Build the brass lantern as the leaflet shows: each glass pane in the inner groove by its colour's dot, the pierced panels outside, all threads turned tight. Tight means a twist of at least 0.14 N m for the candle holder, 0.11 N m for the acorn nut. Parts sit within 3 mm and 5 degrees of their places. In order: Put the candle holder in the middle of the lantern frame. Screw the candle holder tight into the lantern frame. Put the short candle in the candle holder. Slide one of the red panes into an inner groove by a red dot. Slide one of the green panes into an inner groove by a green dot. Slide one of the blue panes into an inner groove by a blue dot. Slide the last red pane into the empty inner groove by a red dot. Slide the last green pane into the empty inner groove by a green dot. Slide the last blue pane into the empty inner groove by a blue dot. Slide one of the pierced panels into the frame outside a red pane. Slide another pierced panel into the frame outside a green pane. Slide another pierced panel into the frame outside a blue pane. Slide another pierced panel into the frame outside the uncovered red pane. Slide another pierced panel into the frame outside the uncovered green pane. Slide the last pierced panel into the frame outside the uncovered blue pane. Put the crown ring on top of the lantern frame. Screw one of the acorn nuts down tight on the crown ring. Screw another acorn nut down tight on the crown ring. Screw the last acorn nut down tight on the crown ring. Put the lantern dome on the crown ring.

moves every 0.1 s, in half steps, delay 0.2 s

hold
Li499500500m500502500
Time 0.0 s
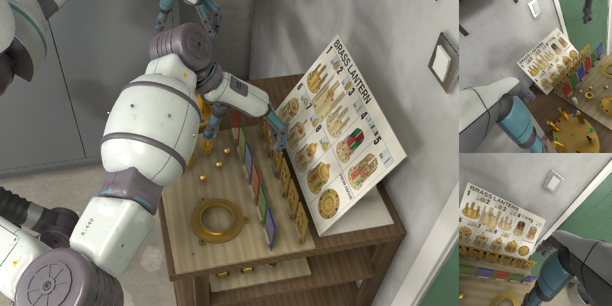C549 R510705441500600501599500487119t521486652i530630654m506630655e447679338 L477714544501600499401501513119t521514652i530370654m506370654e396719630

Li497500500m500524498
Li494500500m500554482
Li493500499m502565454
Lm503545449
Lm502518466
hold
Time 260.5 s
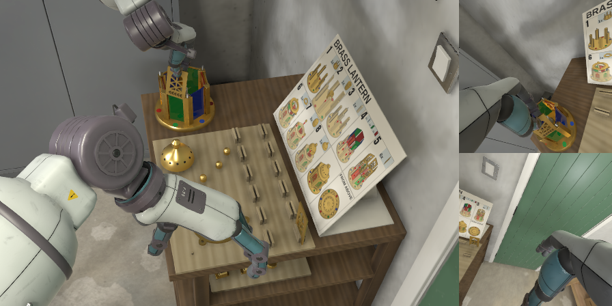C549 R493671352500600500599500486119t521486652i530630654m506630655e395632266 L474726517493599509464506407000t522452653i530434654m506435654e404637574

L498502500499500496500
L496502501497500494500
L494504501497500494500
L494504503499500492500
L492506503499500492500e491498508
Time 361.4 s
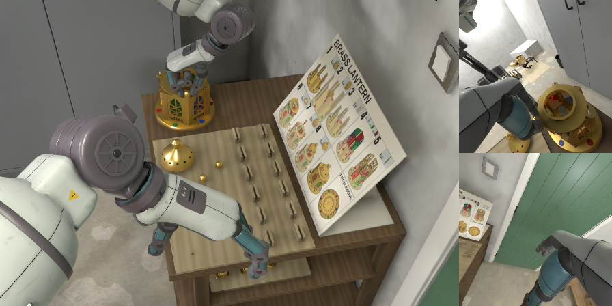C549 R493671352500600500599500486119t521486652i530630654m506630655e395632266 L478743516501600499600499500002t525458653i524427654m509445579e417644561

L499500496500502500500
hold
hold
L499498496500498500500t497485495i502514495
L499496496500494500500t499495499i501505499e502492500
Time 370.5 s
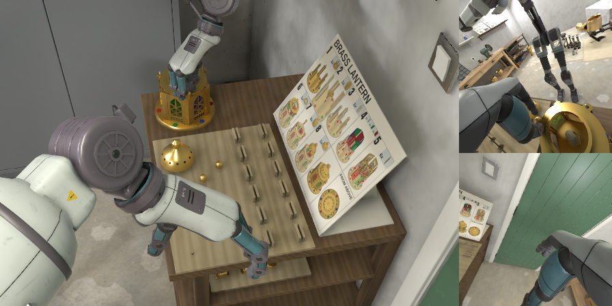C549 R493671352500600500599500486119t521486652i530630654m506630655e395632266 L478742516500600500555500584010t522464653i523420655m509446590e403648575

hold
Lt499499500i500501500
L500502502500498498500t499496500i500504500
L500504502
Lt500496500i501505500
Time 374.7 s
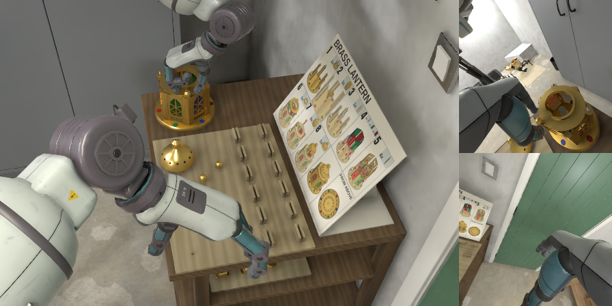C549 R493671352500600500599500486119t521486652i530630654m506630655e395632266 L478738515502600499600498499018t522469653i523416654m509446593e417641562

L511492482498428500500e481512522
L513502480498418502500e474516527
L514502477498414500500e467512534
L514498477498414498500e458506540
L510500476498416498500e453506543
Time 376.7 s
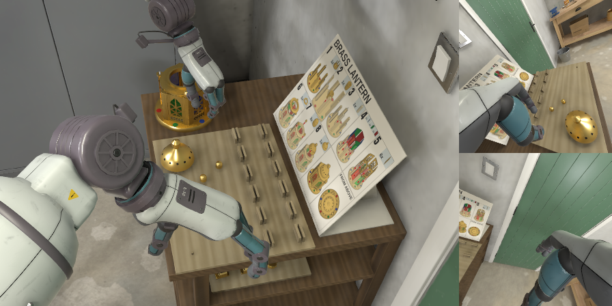C549 R493671352500600500599500486119t521486652i530630654m506630655e395632266 L490739495501600499424501565018t522469653i523416654m509446593e407606565

L504504501500482498500
L504504497500484498500
L507498495500484498500
L505502491500482500500
L503506491500482500500
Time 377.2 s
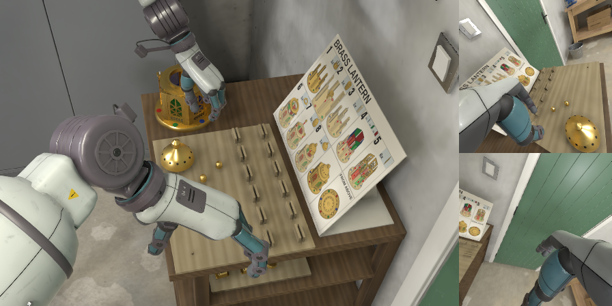C549 R493671353500600500599500486119t521486652i530630654m506630655e395632266 L491739494501600499414502551018t522469653i523416654m509446593e402620574

L504510489500464500500
L509514484500438500500e499586508
L511520480502422500500e524582486
L512522476504418499500e546568463
L509524472504416497500e560562447
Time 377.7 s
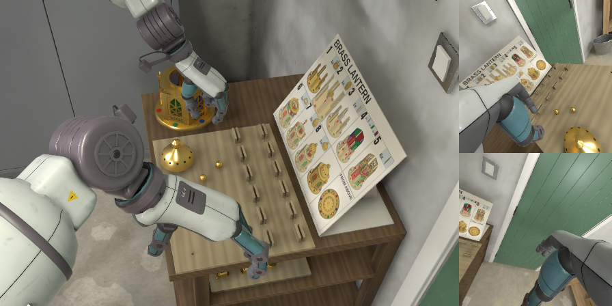C549 R493671353500600500599500486119t521486652i530630654m506630655e395632266 L492742491500600498401500516018t522469653i523416654m509446593e402637576

L509516472503414495500e564554438
L510514474504414497500e568548427
L508520476504414499500e571550417
L512522474502416502500e566552413
L513524471500418502500e559556410
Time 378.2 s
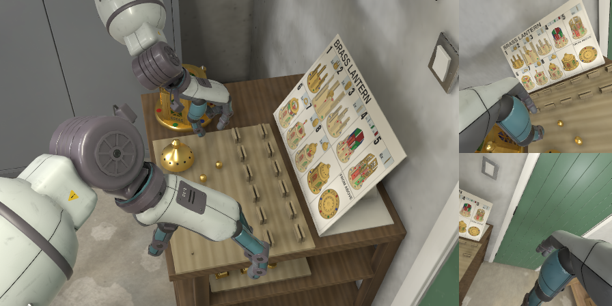C549 R493671352500600500599500486119t521486652i530630654m506630655e395632266 L495747485501600499420500440018t522469653i523416654m509446593e418652560

L512524474502426502500e549552418
L510516476502438502500e536544429
L507510483502454502500e525532445
L504508489502470502500e518520462
L501506494502484502500
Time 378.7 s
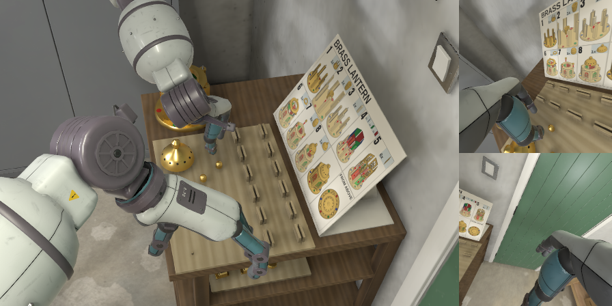C549 R494671352500600500599500486119t521486652i530630654m506630655e395632266 L498752479501600498476499403018t522469653i523416654m509446593e429665541

hold
L502498500500498500500
hold
hold
L500510500
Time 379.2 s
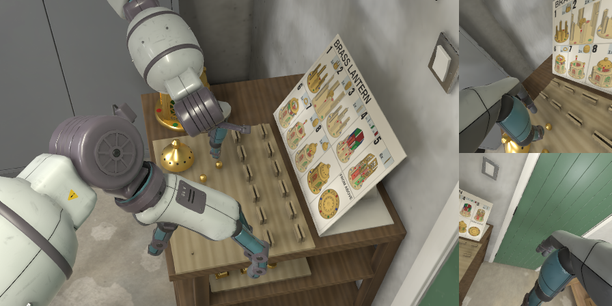C549 R493671352500600500599500486119t521486652i530630654m506630655e395632266 L498753478501600499487499401018t522469653i523416654m509446593e430667539

L502526500
L502540502
L502546502
L502548500e500520488
L500548500
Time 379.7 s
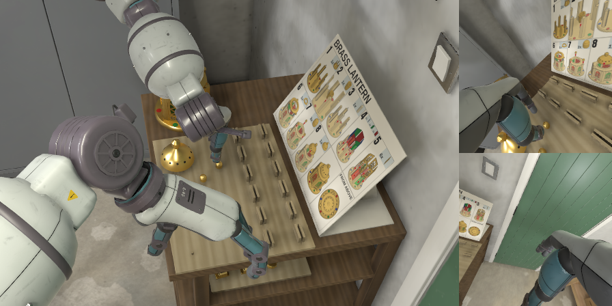C549 R493671352500600500599500486119t521486652i530630654m506630655e395632266 L499761478500600499487499401018t522469653i523416654m509446593e430671537

L500538500
L500530500
L500518500
hold
hold
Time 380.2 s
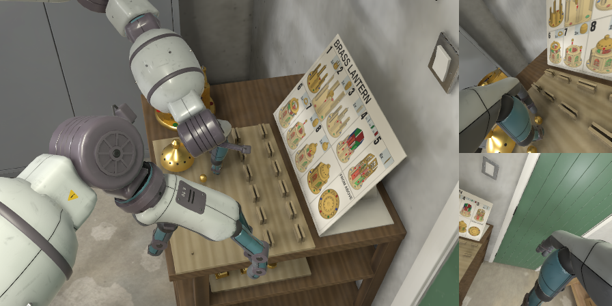C549 R493671352500600500599500486119t521486652i530630654m506630655e395632266 L499770478500600499487499401018t522469653i523416654m509446593e429676535

Lt500501500i500499500
Lt500497500i500502500
Lt499496500i500503500
hold
Lt500497500i501504500
Lt500497500
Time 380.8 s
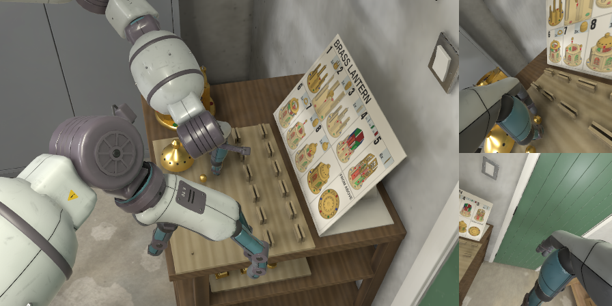C549 R493671352500600500599500486119t521486652i530630654m506630655e395632266 L499770478501600499487499401014t521466653i523417655m509446593e429676535

Lt500497500i500504500
Lt500497500i500504500
Lt500497500i500504500
Lt500497500i501505500
Lt500497500i501505500
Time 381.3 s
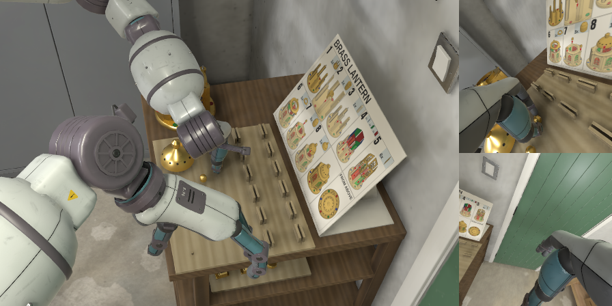C549 R493671352500600500599500486119t521486652i530630654m506630655e395632266 L499770478501600499487499401007t521461653i523422655m509446593e429676535

Lt500497500i501505500
Lt500499500i500503499
Lt501496499i501506498m500500497
Lm500501496
Lt500494498i501506498m500501496
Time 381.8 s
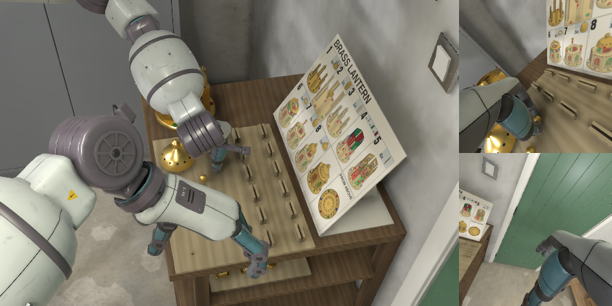C549 R493671352500600500599500486119t521486652i530630654m506630655e395632266 L499770478501600499487499401004t521460653i524425655m509445592e429676535

Lm500500496
Lm500500496
Lm500500496
hold
L500490500t501495499i501506499m500500496
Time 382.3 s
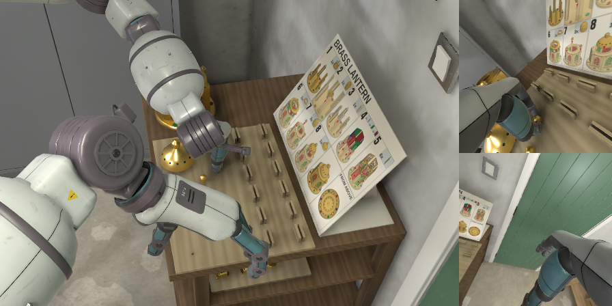C549 R493671352500600500599500486119t521486652i530630654m506630655e395632266 L499770478501600499487499401003t521459653i524425655m509446585e429676535

L500472500
L499456508e501472516
L496452521t501494499m500499499e496466525
L491446542500498500500e487464541
L490438561500496500500e477460555
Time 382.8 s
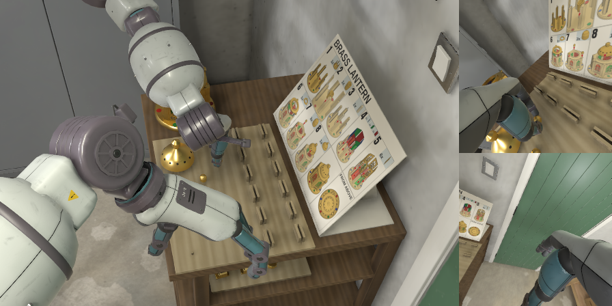C549 R493671352500600500599500486119t521486652i530630654m506630655e395632266 L498761481501600499487499401004t521460653i524426655m509445581e429671538

L486432573500496502500e471456564
L487428577500496502500e467454567
L487430577500496502500e464454563
L487432575500496502500e462456560
L489444575500494500500e461462554
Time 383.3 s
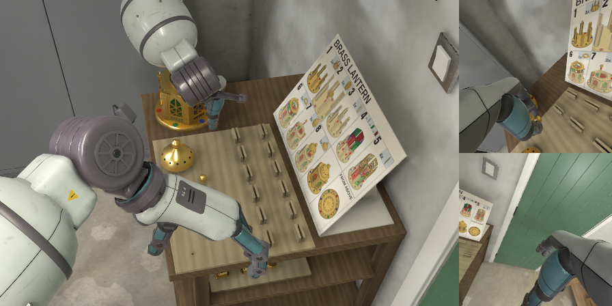C549 R493671352500600500599500486119t521486652i530630654m506630655e395632266 L495742501501600499491499400004t521459653i524425655m509445581e421659555

L488466579e458474552
L485482590500496502500e452482553
L483494600500494502500e447488554
L484496604500494500500e444488550
L483500598500494500500e445490546
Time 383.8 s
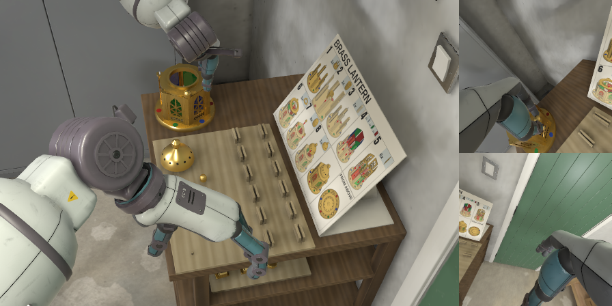C549 R493671352500600500599500486119t521486652i530630654m506630655e395632266 L491735523501600499495499400004t521459653i524425655m509445581e408652570

L486502584e454492537
L487506565502496500500e464496529
L493510544
L496518523
L500516510
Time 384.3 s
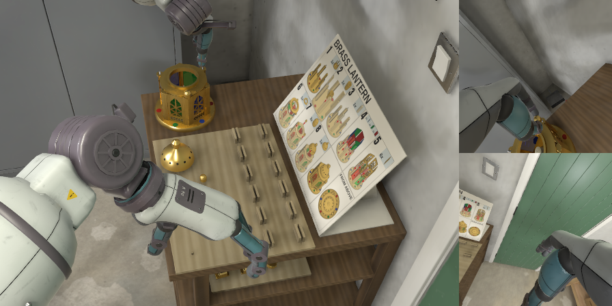C549 R493671352500600500599500486119t521486652i530630654m506630655e395632266 L487736544501600499499499400004t521459653i524425655m509445581e396651579

hold
hold
L500498498
hold
L500502500
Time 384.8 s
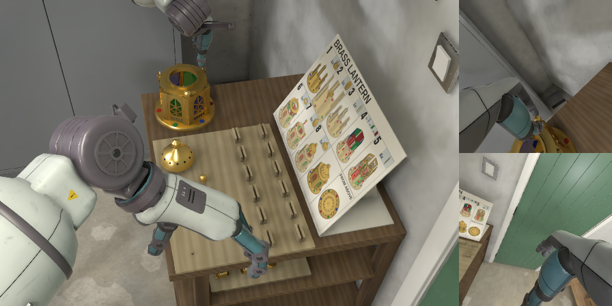C549 R493671352500600500599500486119t521486652i530630654m506630655e395632266 L487738545501600500499500400004t521459653i524425655m509445581e396651580

L500510500500498500500
L500516498
L500516498
L500514500t502494498
L500508500
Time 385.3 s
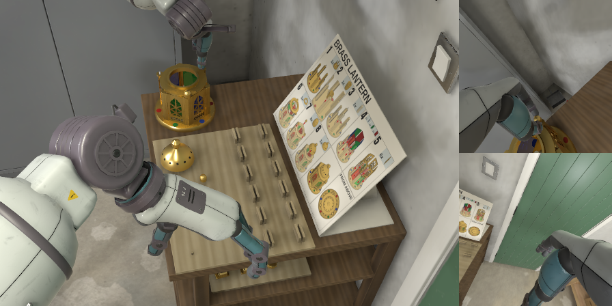C549 R493671352500600500599500486119t521486652i530630654m506630655e395632266 L487741545501600500500500400004t521459653i524426655m509445581e396653579

hold
hold
hold
L500506500
L500508500
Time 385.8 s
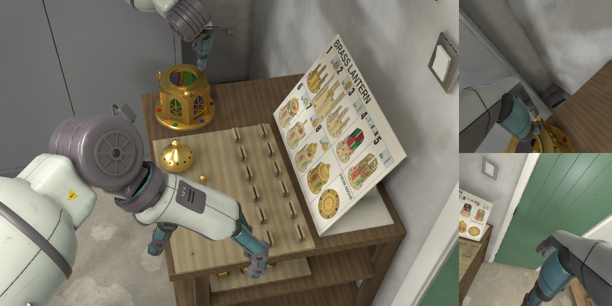C549 R493671352500600500599500486119t521486652i530630654m506630655e395632266 L487741545501600500500500400004t522459653i524425655m509445581e397654579

L500506500
hold
hold
L502502500498502500500t502491498i501509498
L502500500498504500500t502486496i502513496m500500499
L502500500500508500500m500499499
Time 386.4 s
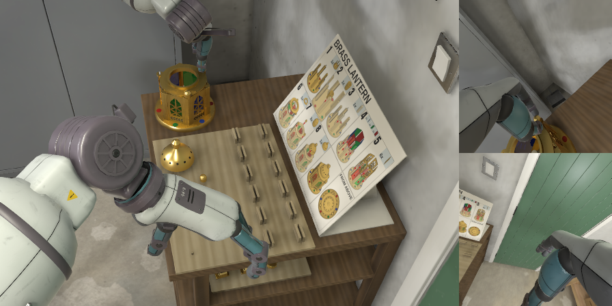C549 R493671352500600500599500486119t521486652i530630654m506630655e395632266 L487742545501600499499499400003t522459653i524425655m509445581e396654579

L502502500500514500500t502486496i502514495m500499498
L502502500500526500500e484486511
L500500500500538500500
L500500500500554498500
L500502500498570498500e445480536
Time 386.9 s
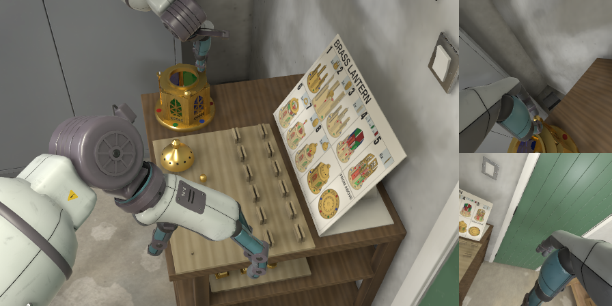C549 R493671352500600500599500486119t521486652i530630654m506630655e395632266 L487742545500600500479500402003t522458653i524426655m509444579e393652582

L502500502498586498500
L502502500498598498500e419478545
L500500500498602498500
L500502500498600498500e430476531
L502502500497588496500
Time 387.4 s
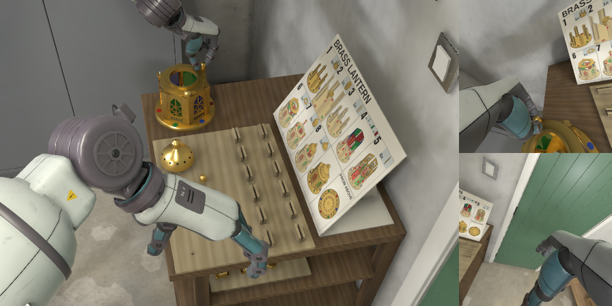C549 R493671352500600500599500486119t521486652i530630654m506630655e395632266 L487742545500600500414500449003t522458653i524425655m509444579e375646592

L500502500496576499500
L500502500496564499500e490466504
L502502500498552498500e510454496
L502500498498544500500
L502500500498542500500
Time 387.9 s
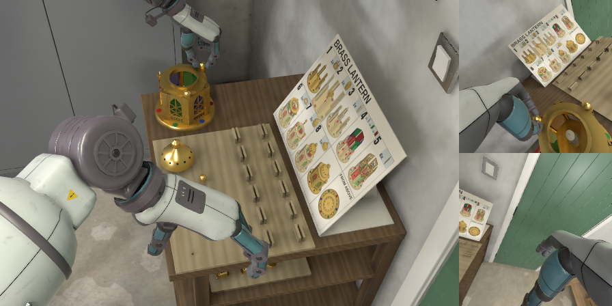C549 R493671352500600500599500486119t521486652i530630654m506630655e395632266 L488742545501600500402501519003t522458653i524425655m509444579e369637594

L502500500498538500500
L502500500498536500500e498526502
L502500498498538500500
L502502500500544500500
L502500500500548500500
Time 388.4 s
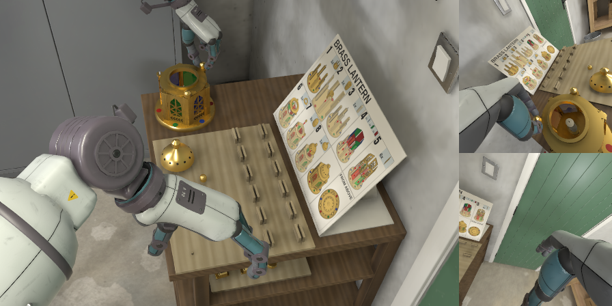C549 R493671352500600500599500486119t521486652i530630654m506630655e395632266 L488742545502600500413502550003t522458653i524426655m509444579e370638594

L502500498498552500500
L502502498498560502500
L502502498500568502500e543536478
L500502498500580502500
L500502498500592502500e578526458
